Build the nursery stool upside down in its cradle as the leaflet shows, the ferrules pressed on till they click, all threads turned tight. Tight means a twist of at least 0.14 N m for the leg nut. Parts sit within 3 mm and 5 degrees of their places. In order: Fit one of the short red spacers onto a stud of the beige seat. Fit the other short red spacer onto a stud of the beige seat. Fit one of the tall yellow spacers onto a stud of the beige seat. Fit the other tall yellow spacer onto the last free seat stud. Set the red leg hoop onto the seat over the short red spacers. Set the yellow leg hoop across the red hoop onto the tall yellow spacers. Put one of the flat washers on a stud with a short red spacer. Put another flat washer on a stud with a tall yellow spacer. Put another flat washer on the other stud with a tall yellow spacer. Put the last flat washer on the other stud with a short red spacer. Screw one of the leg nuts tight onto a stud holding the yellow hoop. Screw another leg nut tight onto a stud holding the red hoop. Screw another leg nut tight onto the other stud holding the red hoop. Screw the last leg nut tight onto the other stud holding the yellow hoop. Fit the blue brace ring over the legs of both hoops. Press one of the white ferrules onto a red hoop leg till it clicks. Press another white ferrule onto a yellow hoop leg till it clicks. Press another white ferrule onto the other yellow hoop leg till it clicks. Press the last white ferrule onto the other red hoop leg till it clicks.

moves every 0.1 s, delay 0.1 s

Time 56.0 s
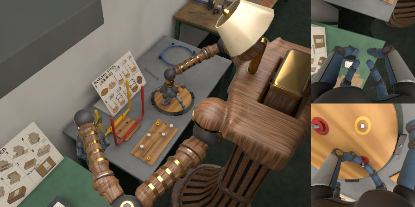C549 R527885592500600500445500417017t500482662i639500661m500518662r361500661e619776622 L429795428500600500589500546039t500530679i530500679m500471679r471500679e479738337

Rt500496500m500504500
Rt500493500i502500499m500507500r498500499
Ri501500501r499500501
Ri504500498m500504501r496500498
Ri501500500r499500500
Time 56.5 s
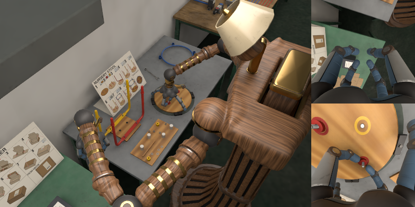C549 R527886592500600500445500417032t500474662i641500661m500525662r359500661e619776622 L429795428500600500589500546039t500530679i530500679m500471679r471500679e479738337

R501493498i503500498r497500498
R500482496
R496478485500502500500t500500501i503500498r497500498
R491483467500505500500
R487491454500508500500
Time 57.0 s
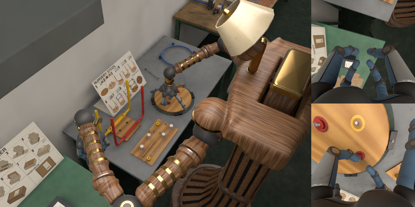C549 R526879586500600500443500418033t500473663i645500658m500526663r354500658e619774623 L429795428500600500589500546039t500530679i530500679m500471679r471500679e479738337

R484497450500511500500e469518490
R482500450500513500500e465521486
R481502451500515500500e465524482
R480501451500514500500e465524480
R479499452500513500500e464522478
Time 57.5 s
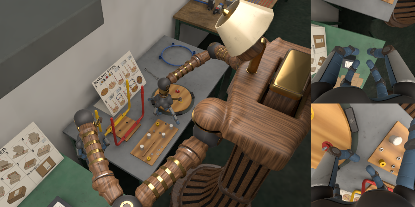C549 R516878559501600500425501434033t500473663i646500658m500526663r354500658e603784616 L428795427500600500589500546039t500530679i530500679m500471679r471500679e479738337

R481501461500510501500e469518480
R487507472499507501500
R493508484499504500500
R498503494
R501500499500500501500
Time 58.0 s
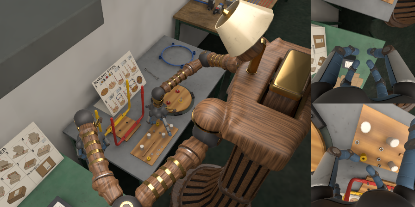C549 R508880543501600500416501446033t500473663i646500658m500526663r354500658e588794606 L428795427500600500589500546039t500530679i530500679m500471679r471500679e479738337

hold
hold
R501506501
R500513501
R501516500
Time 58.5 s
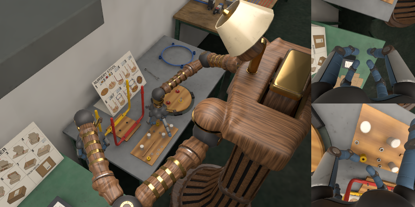C549 R507882543500600500416500446033t500473663i646500658m500526663r354500658e589794606 L429795427500600500589500546039t500530679i530500679m500471679r471500679e479738337

R501515500
R501512501
R501508500
hold
hold
